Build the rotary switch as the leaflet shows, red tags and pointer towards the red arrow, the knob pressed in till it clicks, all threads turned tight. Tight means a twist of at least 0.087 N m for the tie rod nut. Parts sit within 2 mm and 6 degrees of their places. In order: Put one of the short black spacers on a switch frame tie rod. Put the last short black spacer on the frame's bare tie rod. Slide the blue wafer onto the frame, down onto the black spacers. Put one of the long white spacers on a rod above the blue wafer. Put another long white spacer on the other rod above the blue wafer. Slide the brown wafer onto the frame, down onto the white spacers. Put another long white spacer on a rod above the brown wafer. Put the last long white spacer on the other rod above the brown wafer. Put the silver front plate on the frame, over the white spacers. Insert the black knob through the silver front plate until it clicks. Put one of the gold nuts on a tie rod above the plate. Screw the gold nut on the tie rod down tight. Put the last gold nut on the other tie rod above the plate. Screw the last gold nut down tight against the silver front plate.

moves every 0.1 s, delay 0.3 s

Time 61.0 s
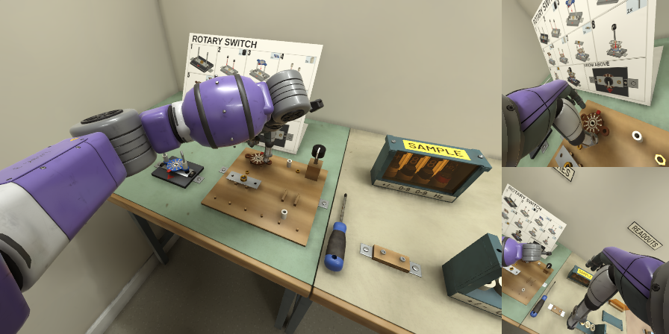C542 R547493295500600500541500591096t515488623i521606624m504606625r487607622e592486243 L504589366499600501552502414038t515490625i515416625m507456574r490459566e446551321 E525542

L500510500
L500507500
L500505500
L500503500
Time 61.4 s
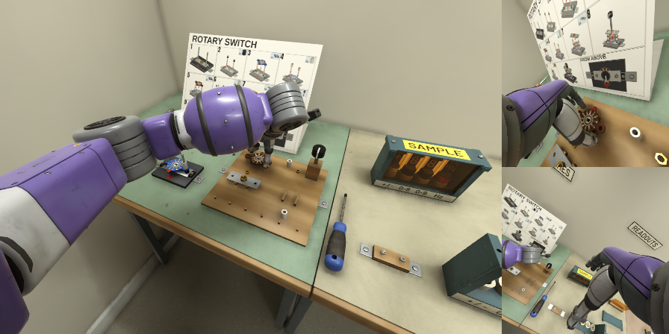C542 R547493295500600500541500591096t515488623i521606624m504606625r487607622e592486243 L504594366499600501552502414038t515490625i515416625m507456574r490459566e446553320 E525542

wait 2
L499501500t500495500i500504500
L499499500t500493500i500505500
Li500505500
Li500505500
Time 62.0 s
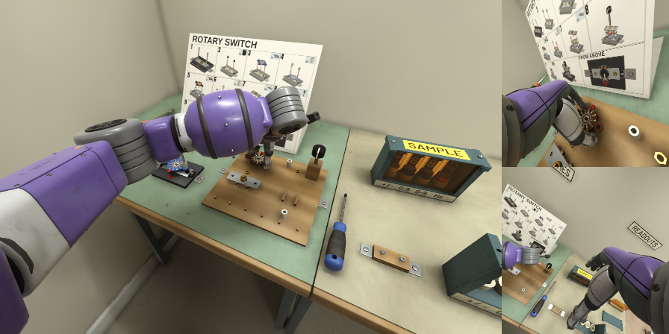C542 R547493295500600500541500591096t515488623i521606624m504606625r487607622e592486243 L504596367499600501552501414038t515490624i515416625m507456574r490459566e446554320 E525542

Lt500497500i500505500
Lt500501500i500501500
Lt501496499i501504499m500500499r500500499
Lt501491499i501508499m500500497r500500497
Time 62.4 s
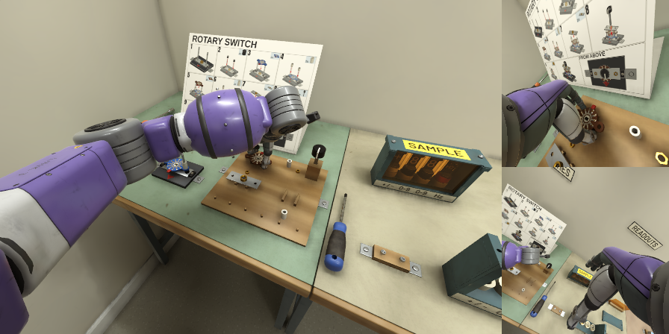C542 R547493295500600500541500591096t515488623i521606624m504606625r487607622e592486243 L504595366499600501552501414029t515484624i515422625m507456574r490459566e446554320 E525542

Lt501489499i501510499
L501499500t500490499m500500497r500500497
L500492500t500488498i501512498m500500497r500500497e500493502
L499484500500502500500m500500497e498488503
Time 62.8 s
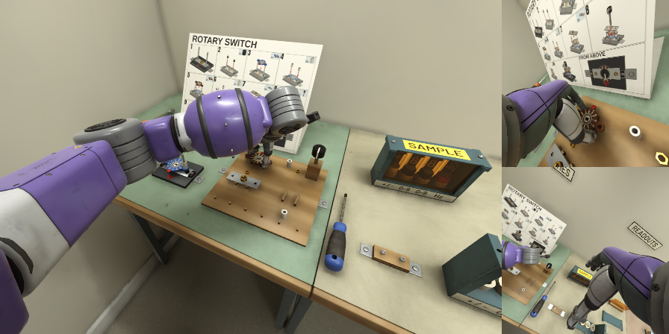C542 R547493295500600500541500591096t515488623i521606624m504606625r487607622e592486243 L504595366499600501552502414027t515483624i515424625m507456573r490459565e446554320 E525542

L493475499500511500500i501513498m500500497r500500497
L487472498500521500500m500500497r500500497
L480477497500532500500
L476486497500538500500m500500497r500499497
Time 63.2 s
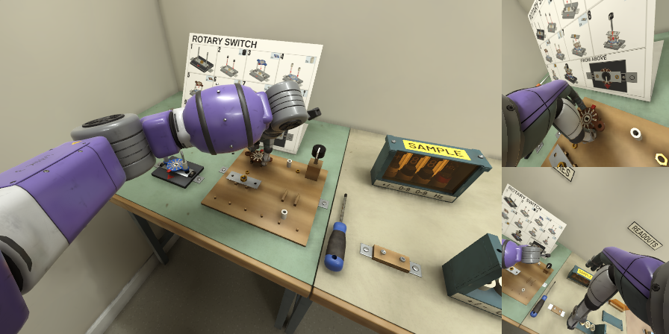C542 R547493295500600500541500591096t515488623i521606624m504606625r487607622e592486243 L504592366499600501551502414026t515482624i515425625m507456569r490459561e446552320 E525542

L474492496499541500500
L474494496499542500500
L475495496500542499500m500499498r500499499e450487475
L475494496500541499500
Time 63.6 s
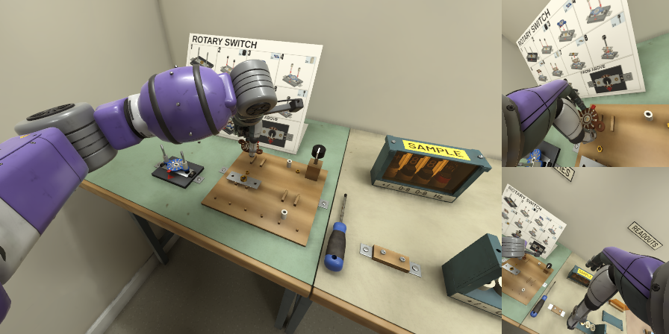C542 R547493295500600500541500591096t515488623i521606624m504606625r487607622e592486243 L498584366499600502520502402026t515482624i515425625m507456566r490459558e428547318 E525542

L475494496499542499500
L475495496499541500500
L474494497500542499500
L474494497500542499500
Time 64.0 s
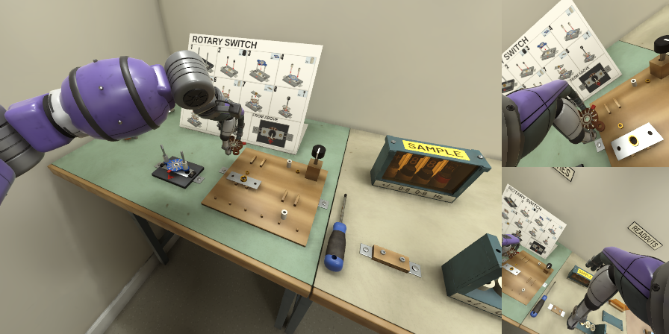C542 R547493295500600500541500591096t515488623i521606624m504606625r487607622e593486243 L486581364500600502454502411026t515482624i515425625m507455563r490458556e408542308 E525542

L474494497499542500500
L475495497499542500500
L476495497500542500500
L476495496500541500500
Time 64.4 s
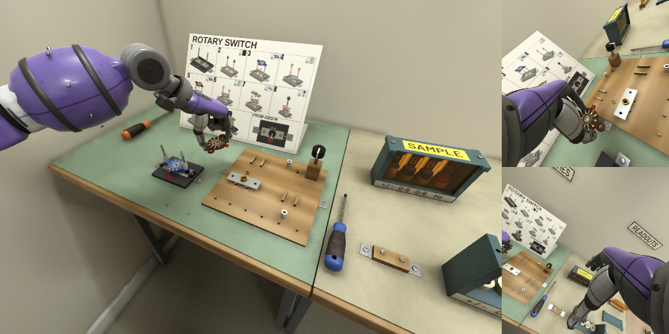C542 R547493295500600500541500591096t515488623i521606624m504606625r487607622e593486243 L476578362501600501412502452026t515482624i515425625m507455563r490458556e400540301 E525542

L475494496500543501500e520499516
L476495496499542501500e524495519
L475495496499543501500
L476495496499541501500
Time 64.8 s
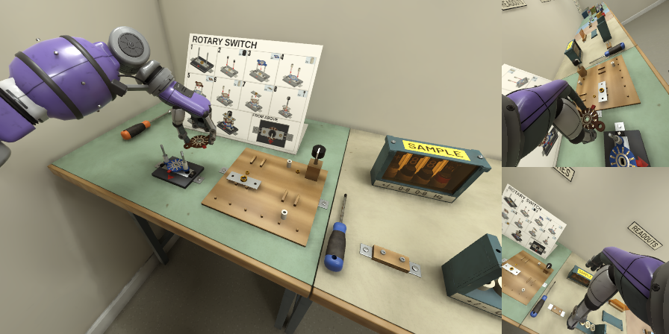C542 R547493295500600500541500591096t515488623i521606624m504606625r487607622e592486243 L467576360502600501400502501026t515482624i515425625m507455563r490458556e403541304 E525542

L479498496500536501500
L483502497500529502500e513484509
L487507498500522502500e507481505
L491510499500513502500e504489503
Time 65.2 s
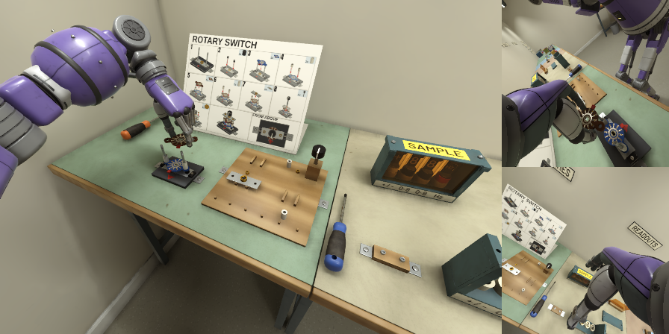C542 R547493295500600500541500591096t515488623i521606624m504606625r487607622e592486243 L457574359503600499418503558026t515482624i515425625m507455563r490458556e413539311 E525542

L496510499500506501500
hold
hold
hold
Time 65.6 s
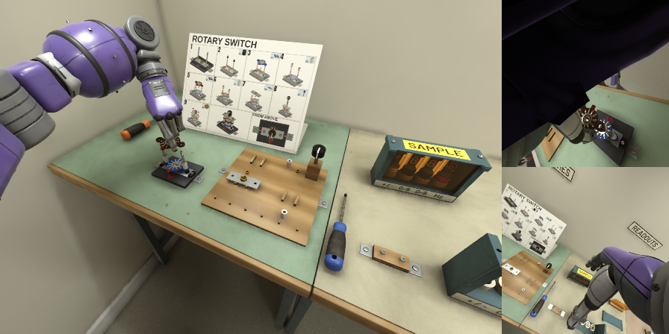C542 R547493295500600500541500591096t515488623i521606624m504606625r487607622e592486243 L450576357501600499447502585026t515482624i515425625m507455563r490458556e416534314 E525542

L501501500499502501500
L502502500498505502500e508492504
L501502500499506502500
L500501500
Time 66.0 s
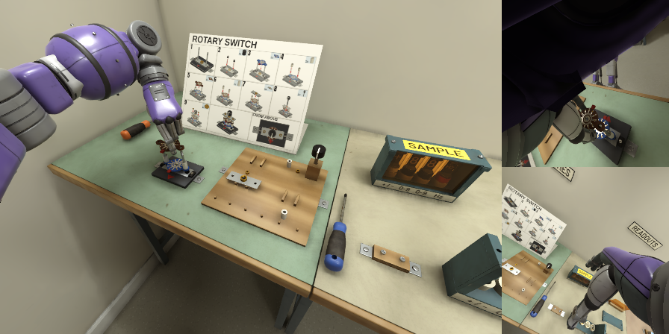C542 R547493295500600500541500591096t515488623i521606624m504606625r487607622e592486243 L449577357501600499448502585026t515482624i515425625m507455563r490458556e416534314 E525542

L500502500
L500503500
L500504500
hold
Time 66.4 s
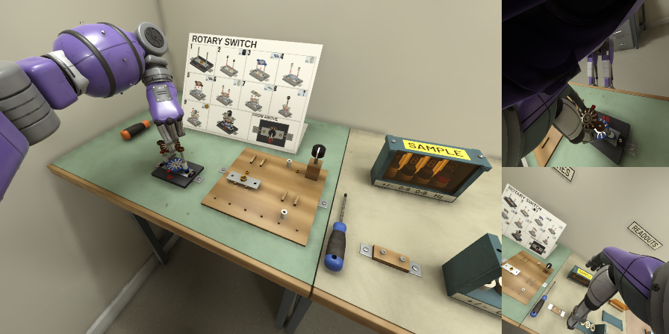C542 R547493295500600500541500591096t515488623i521606624m504606625r487607622e592486243 L450578357499600497454502589026t515482624i515425625m507455563r490458556e418532315 E525542

L500501500
L500501500
hold
L500502500
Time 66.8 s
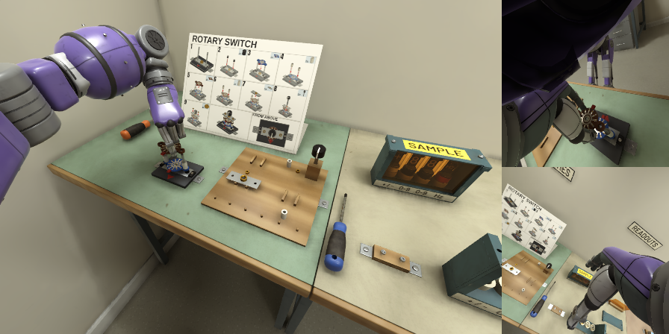C542 R547493295500600500541500591096t515488623i521606624m504606625r487607622e592486243 L450579357499600497453502589026t515482624i515425625m507455563r490458556e418533315 E525542

L500502500
hold
hold
hold
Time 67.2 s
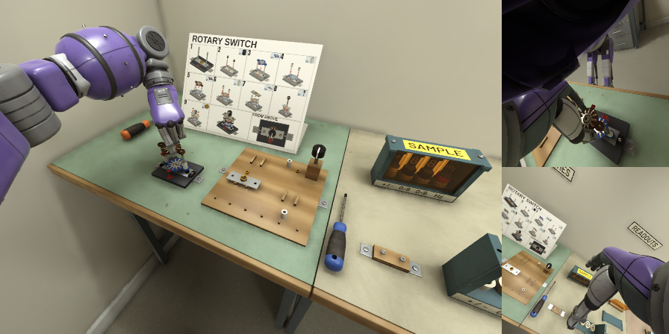C542 R547493295500600500541500591096t515488623i521606624m504606625r487607622e592486243 L450579357499600497453502588026t515482624i515425625m507455563r490458556e418533315 E525542

L500509500t499490499i501510499r500499500
L500518500t499492499i501508499
L500519500t499493499i501507499
L500514500t500493499m500500501r500500501
L500508500t500494499i501506499m500500502r500501502
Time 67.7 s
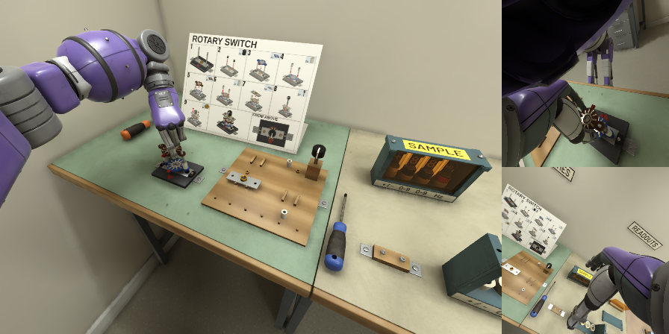C542 R547493295500600500541500591096t515488623i521606624m504606625r487607622e592486243 L450582357499600497454502589027t515482624i515425625m507455563r490457556e418534315 E525542

Lm500500503
Li501505499m500500503r500501502
Lm500500503
L500500500500500500500t500495500m500500503
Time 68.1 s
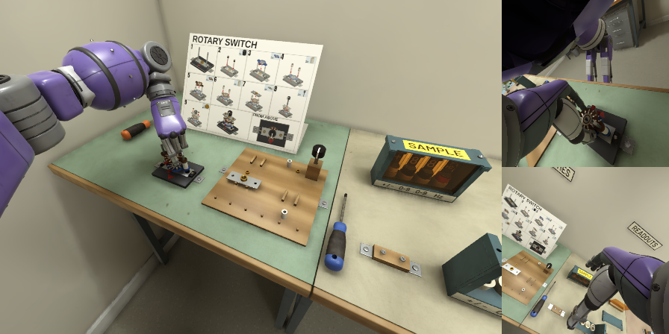C542 R547493295500600500541500591096t515488623i521606624m504606625r487607622e592486243 L450586357500600497454502589027t514483624i515425625m507456563r490457557e419536315 E525542

Lr500501501
hold
L501501500
L500500500500500500500
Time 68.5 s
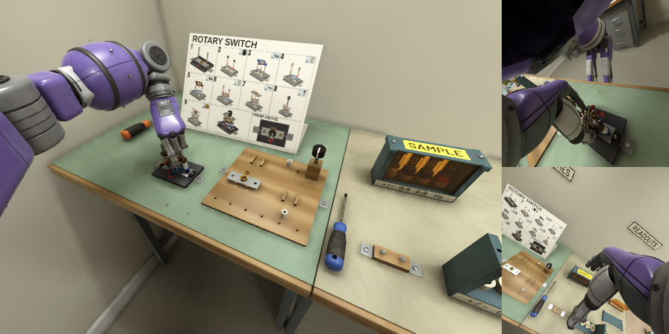C542 R547493295500600500541500591096t515488623i521606624m504606625r487607622e592486243 L449586357501600497454503589027t514483624i515425625m507457566r490458559e418536315 E525542

hold
hold
hold
Lt501494499i500504500m500500501
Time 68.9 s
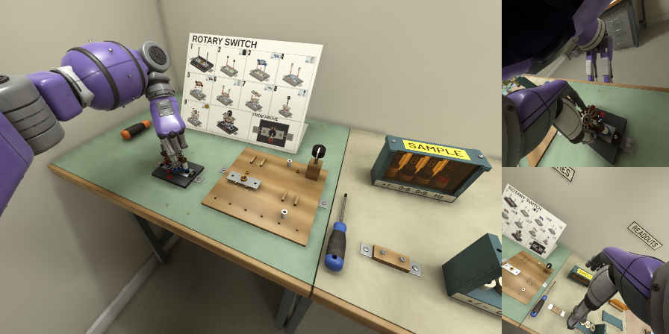C542 R547493295500600500541500591096t515488623i521606624m504606625r487607622e592486243 L449586357501600497454503589027t514483625i515425625m506456567r490459559e418536315 E525542

L501502500500500501500t501497500i500502500
L501504500500500502500t500501500i501500500m500500499
L501505500i500499500m500500499
L502504501500499502500t499502500
Lt500502500i500497500
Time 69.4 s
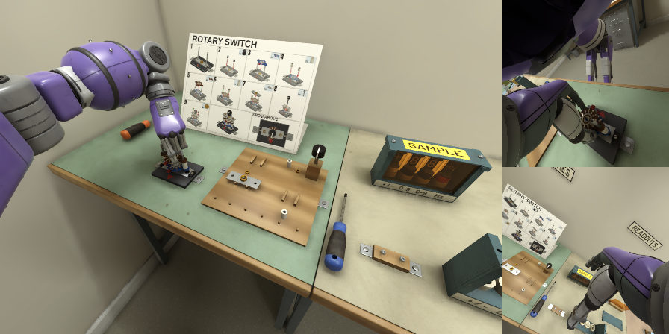C542 R547493295500600500541500591096t515488623i521606624m504606625r487607622e592486243 L449586357501600497454503589027t515483625i515424625m506457567r490459559e418536315 E525542

L501501501t500504500i500496500
Lt500504500
hold
Lm501500501
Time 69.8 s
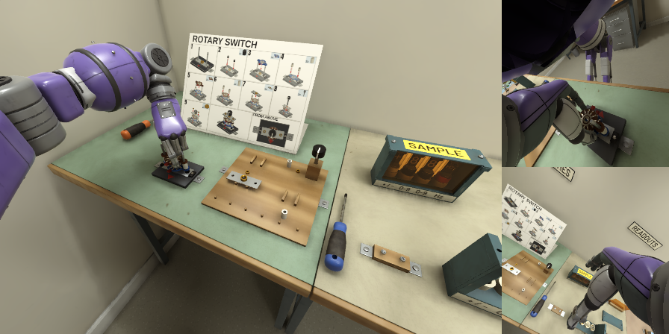C542 R547493295500600500541500591096t515488623i521606624m504606625r487607622e592486243 L449587357499600497453502588031t514485625i515422625m506456566r490459559e419536315 E525542

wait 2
L502500501
hold
L502499502
L502496502
L502492501500500500500m500500499
L502490501
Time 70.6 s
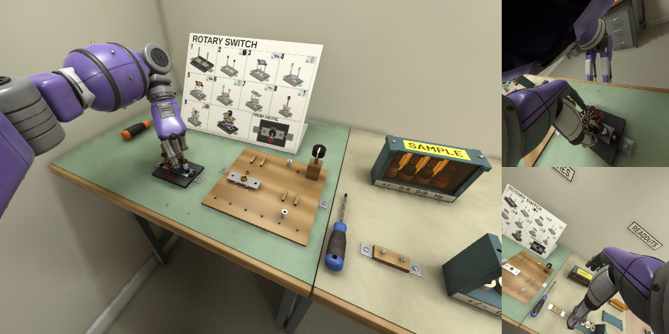C542 R547493295500600500541500591096t515488623i521606624m504606625r487607622e592486243 L449587357499600497453502588036t514489625i515420625m507456567r490459559e418536315 E525542

L501490500
L500493500t501500500i500499500m499500503r500501503
Lm499500506r500501505
Lt501499500
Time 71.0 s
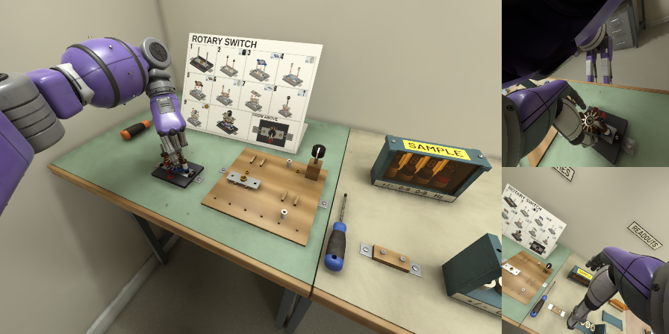C542 R547493295500600500541500591096t515488623i521606624m504606625r487607622e592486243 L449584357499600497454502589036t514489625i515420625m507456566r490459559e418535315 E525542

Lm500500504r500500504
Lt501500500i500501500m500500503
L500495500t500495500i499506500
L500487500t500489500i500512500
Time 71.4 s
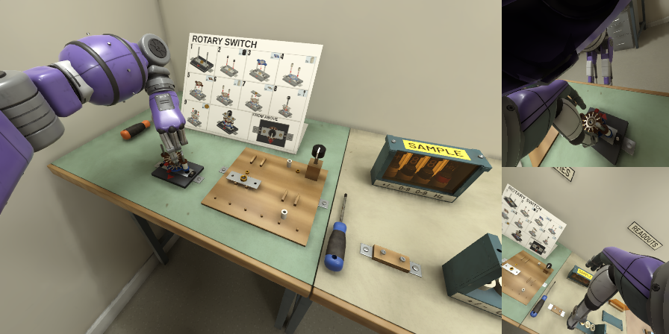C542 R547493295500600500541500591096t515488623i521606624m504606625r487607622e592486243 L450583357499600497453502588036t515489625i515419625m506457572r490460564e419535315 E525542

L504476500500497500500t500489500i500512500e500487501
L510467501500493501500t500489500i500512500e502481501
L525469502499483501500t500490500i500505500e504484502
L542482503499471502500t500496500i500504500e503492502
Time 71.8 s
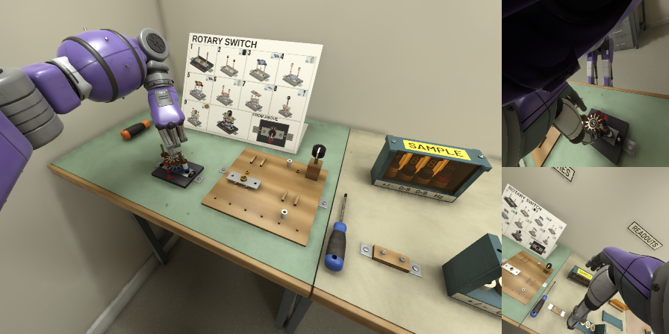C542 R547493295500600500541500591096t515488623i521606624m504606625r487607622e592486243 L450579357499600497453502588025t515482625i515427625m506457574r490460566e419534315 E525542

L554495504498462503500i500501500e501499501
L558499505498458502500t500497499i500506499m500500499r500500499e497501498
L558500504497458501500t500499500i500501500m500499500r499500500e497501498
L558500504497457501500t500495499i500504499m500500499r500500499e498499499
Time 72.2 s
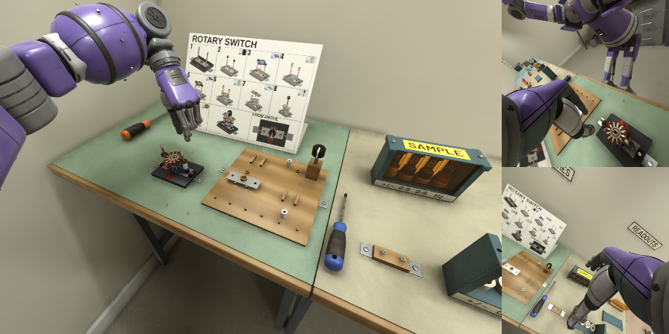C542 R547493295500600500541500591096t515488623i521606624m504606625r487607622e592486243 L462569358497600495429501570012t515473625i515434626m506457574r490460566e420528315 E525542

L558501504497457500500t500499500i500498500m500500501r500500501e500498500
L557501505498458500500e503496501
L558500505498458499500e508493503
L559501504498458499500e514489505
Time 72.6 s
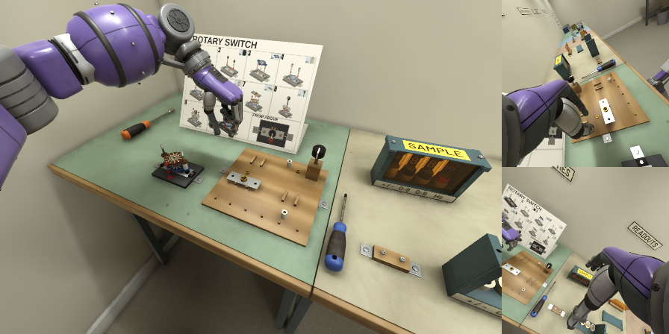C542 R547493295500600500541500591096t515488623i521606624m504606625r487607622e592486243 L486569360498599489402500518008t515470624i515437625m506456574r490460565e420528315 E525542

L556500504498460498500e521485507
L553503503498462498500e527482507
L541512502499470498500e525491507
L524525501500482499500e517501505
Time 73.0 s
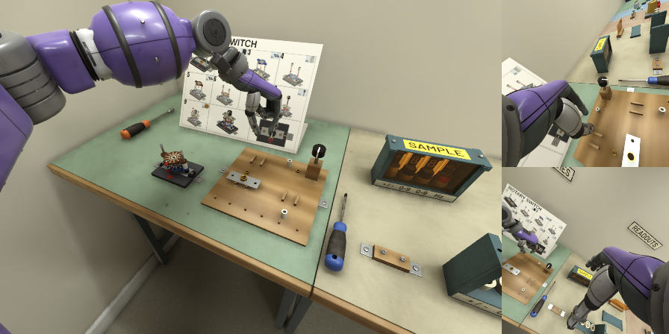C542 R547493295500600500541500591096t515488623i521606624m504606625r487607622e592486243 L510569362505599486408499460009t515470624i516436625m506457575r490460566e424525317 E525542

L509535501500492499500
L502537501
L500532500
L500523500
